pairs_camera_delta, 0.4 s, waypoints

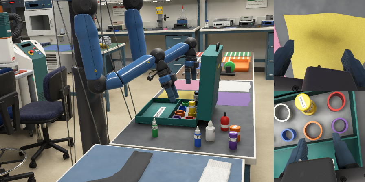R 185 32 1555, 38 91 15, -34 29 -90, 50. L 333 -69 1925, 7 96 27, -48 27 -83, 94. Base. Camera 586, -6 -96 -28

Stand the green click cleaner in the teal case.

R: position x=-88 y=+33 z=-130 rotation rx=+0.1 ry=+4.8 rz=+1.4 | L: position x=+0 y=+0 z=+0
